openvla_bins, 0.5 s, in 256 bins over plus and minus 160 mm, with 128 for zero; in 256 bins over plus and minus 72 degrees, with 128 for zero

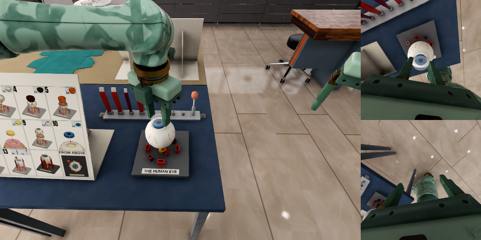R 362 -14 377, 1 67 75, 81 43 -39, 93. L -56 -8 433, -1 68 73, 83 42 -38, 40. Base. Camera 489, 0 -67 -74

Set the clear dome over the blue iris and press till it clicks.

128 128 128 128 128 128 216 127 131 131 128 128 128 68 128 128 128
